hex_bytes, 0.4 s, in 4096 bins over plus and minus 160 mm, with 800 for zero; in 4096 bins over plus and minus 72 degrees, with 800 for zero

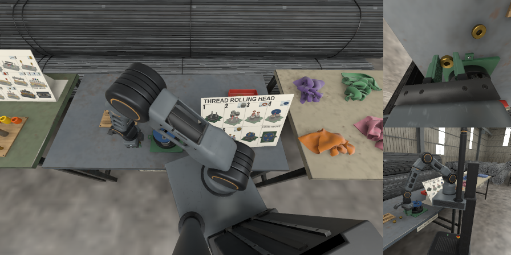R -278 731 289, 0 100 0, -4 0 100, 26. Base. Head -20 63. Camera 800, 0 89 46, 100 0 0

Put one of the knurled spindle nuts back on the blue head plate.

56976C5497FD8022F4FFF800800800800800
